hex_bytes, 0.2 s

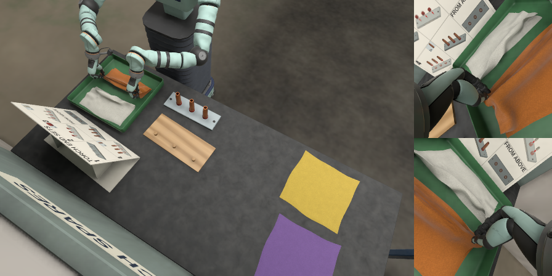R -518 982 799, 10 98 18, -50 21 -84, 0, tips 14 23 105, 17 35 103, 3 36 104. L -325 982 706, 10 98 19, 50 -21 84, 0, tips 9 -39 102, 18 -44 105, 3 -51 104. Base. Camera 1028, 2 91 42, 100 -2 0

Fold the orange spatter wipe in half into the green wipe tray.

80485983C8408057FFFFF8008008008008008008008008008007AC82E7BE7F9800FFF800800800800800800800800800800800800
